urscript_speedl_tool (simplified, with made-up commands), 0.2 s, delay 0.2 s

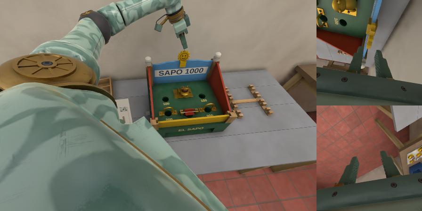R 650 318 -88, 42 90 14, 13 -22 97, 48. L 125 330 599, 41 91 5, -11 0 99, 25. Base. Head 51 54. Camera 681, 0 81 58, 100 0 0

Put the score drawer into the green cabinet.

right: speedl(in_tool([0.000, 0.000, 0.000, 0.00, 0.00, 0.00]), a=5)
right: rq_move(144)
left: speedl(in_tool([0.001, 0.001, -0.002, 0.00, 0.00, 0.00]), a=5)
left: rq_move(196)
set_base([0.000, 0.000, 0.00])
set_head([0.00, 0.00])
